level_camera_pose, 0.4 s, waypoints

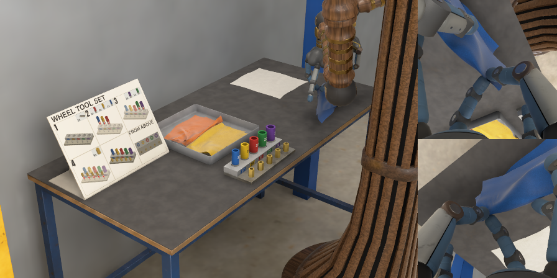R 572 1020 2495, 0 100 0, -89 0 45, 0, tips 0 -9 175, 115 0 177, 0 8 173, -116 0 177. L 449 1019 2345, 0 100 0, 89 0 -46, 0, tips 0 10 174, 116 0 177, 0 -8 173, -116 0 177. Base. Camera 1166, 0 47 88, 100 0 0
R643755874500600500411500545000t500500500i500500500m500500500r500500500 L612755836500600500589500454000t500500500i500500500m500500500r500500500 B500500500

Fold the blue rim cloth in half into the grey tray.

R637759878500600500411500545000t500516489m500478484 L606758841500600500589500454000t500485490m500522484r500500499
